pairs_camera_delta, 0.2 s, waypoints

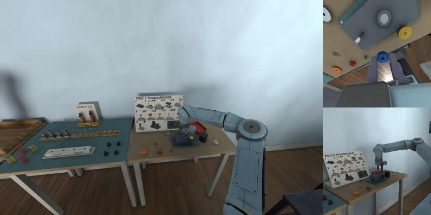R 145 195 808, 0 86 51, 97 12 -20, 25. Camera 1488, 0 -86 -51

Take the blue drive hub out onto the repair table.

position x=+10 y=+38 z=+6 rotation rx=+0.0 ry=+18.0 rz=+10.6 grip=-25
